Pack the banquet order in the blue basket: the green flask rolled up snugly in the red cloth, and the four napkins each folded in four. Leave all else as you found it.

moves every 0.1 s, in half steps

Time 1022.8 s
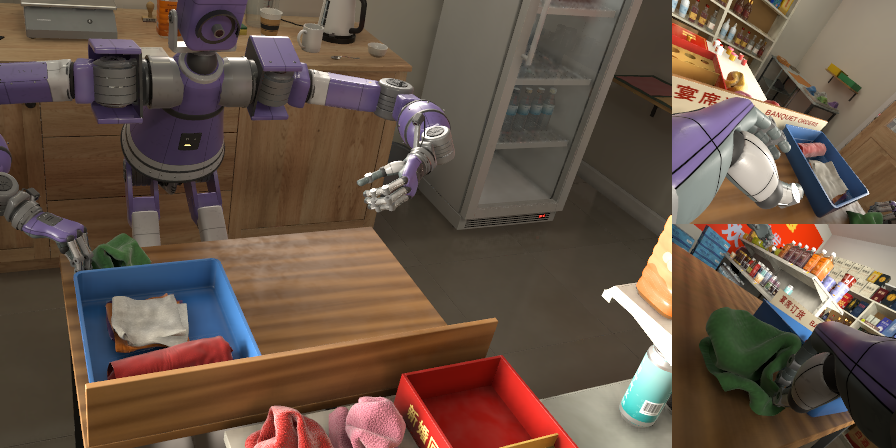C531 R405722542544588483585453477000t514539625i521550626m504551627r487547621e323660607 L545669571409537481479500598040t515481624i521425626m504426626r488425622e565658676

R500486500500500503500
R500472500500500506500
R500464503502500507500
R502460504503500508500
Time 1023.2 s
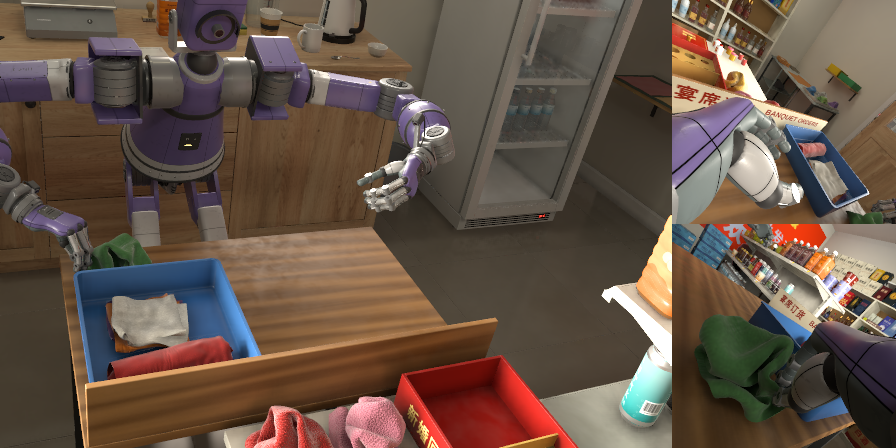C531 R405717542541590483587456477000t514539625i521550626m504551627r487547621e323659608 L545669571409537481479500598040t515481624i521425626m504426626r488425622e565658676

R503458503502500510500
R506458502502500510500
R507454504501502511500
R509450505501502511500
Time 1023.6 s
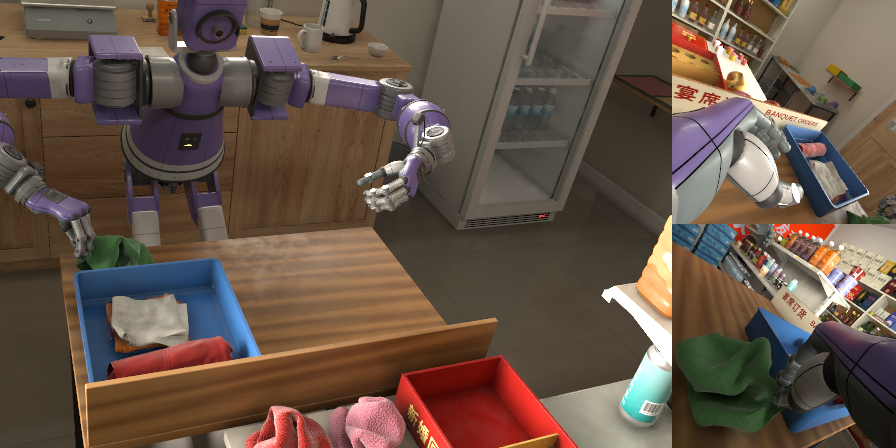C531 R406708543534593484590463476000t514539625i521550626m504551627r487547621e322656610 L545669571409537481479500598040t515481624i521425626m504426626r488425622e565658676

R512448508501502511500
R516446509501502514500
R518446507501502514500
R519444509501502514500
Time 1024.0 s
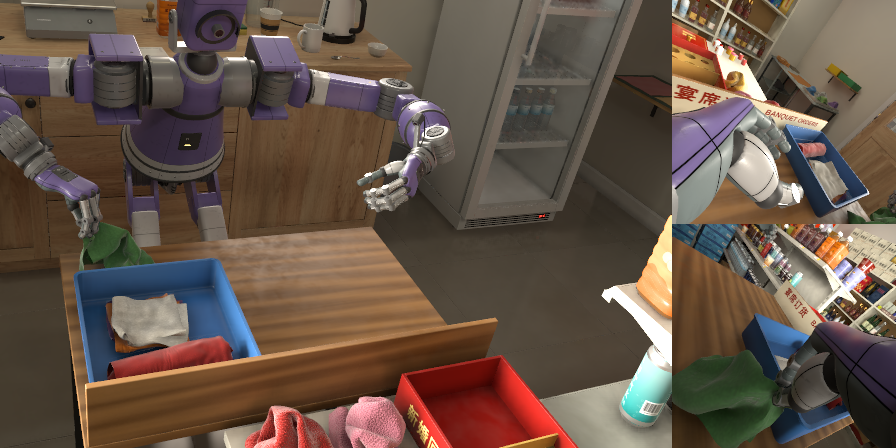C531 R408697545525595484592471475000t514539625i521551626m504551627r487547621e322653609 L545669571409537481479500598040t515481624i521425626m504426626r488425622e565658676

R521440510501502511500
R522442511501502511500
R515462507501502508500
hold
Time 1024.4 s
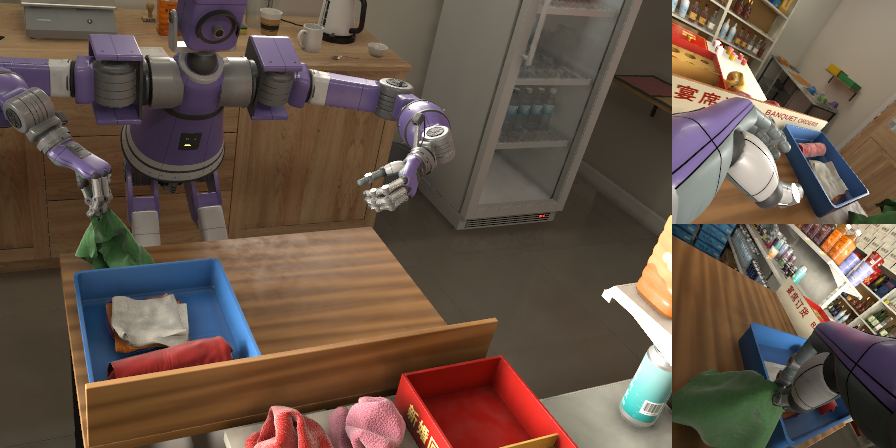C531 R412687547517597484594479473000t514539625i521551626m504551627r487547621e323652605 L545669571409537481479500598040t515481624i521425626m504426626r488425622e565658676

hold
hold
hold
hold
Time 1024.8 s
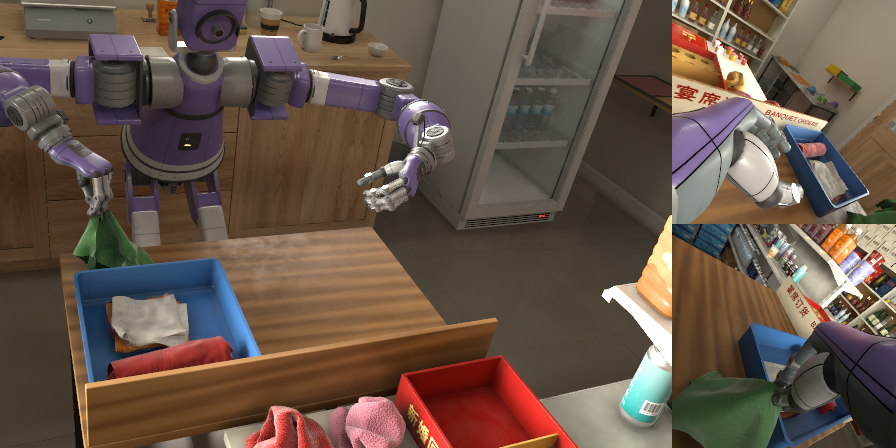C531 R412686547517597484594479473000t514539625i521551626m504551627r487547621e323652605 L545669571409537481479500598040t515481624i521425626m504426626r488425622e565658676

hold
hold
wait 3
R507470501500500503500
R513438503500500506500
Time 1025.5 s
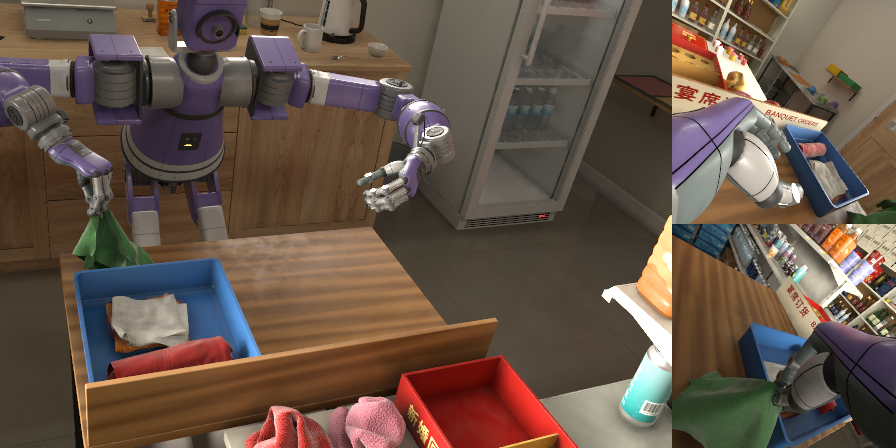C531 R412685547516597484594480473000t514539625i521551626m504551627r487547621e324652604 L545669571409537481479500598040t515481624i521425626m504426626r488425622e565658676

R519422506500500506500
R522426508499500507500
R525430511499500507500
R528430511499500507500
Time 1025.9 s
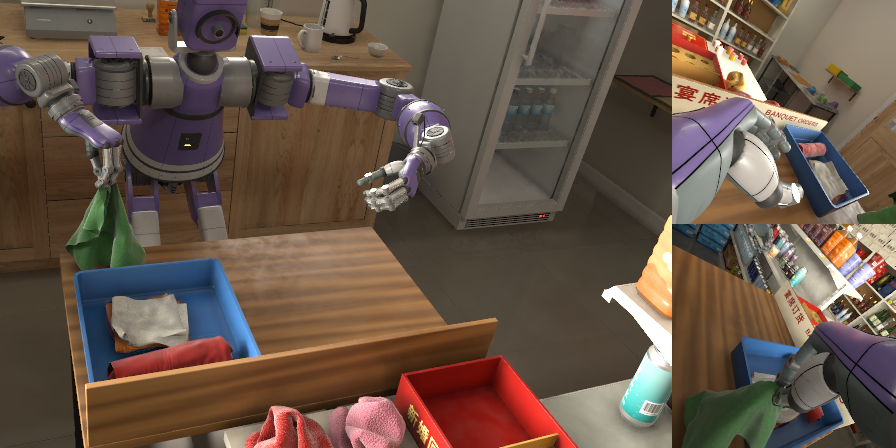C531 R416669548512598484595484473000t514539625i521551626m504551627r487547621e327651595 L545669571409537481479500598040t515481624i521425626m504426626r488425622e565658676

R528434511500502506500
R531436511500502506500e533478447
R534442513500500506500e536470449 Le500504500
R534446513500500506500
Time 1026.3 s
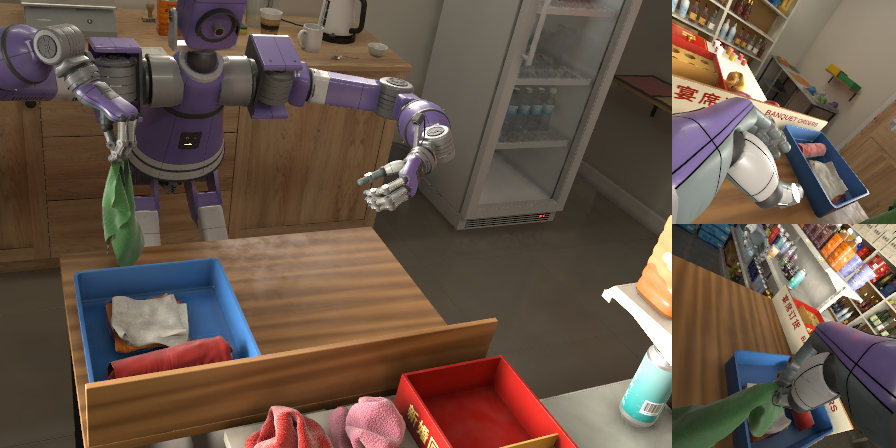C531 R422656551507598484595488472000t514539625i521551626m504551627r487547621e334647584 L545669571409537480479500598040t515481624i521425626m504426626r488425622e565658676

R541446514499502504500
R545446512497502503500
R551446515
R553448515499502502500
